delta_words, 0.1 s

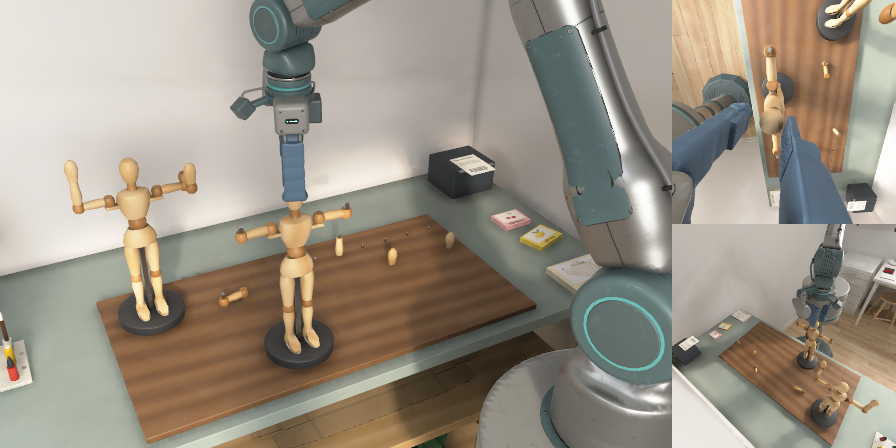R -65 515 994, 1 100 3, -10 -3 99, 42. Camera 844, 0 51 86, 100 0 0

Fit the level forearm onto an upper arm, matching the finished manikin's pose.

R left 3 up 25 away 14 tipaway 1 ccw 3 tipleft 3
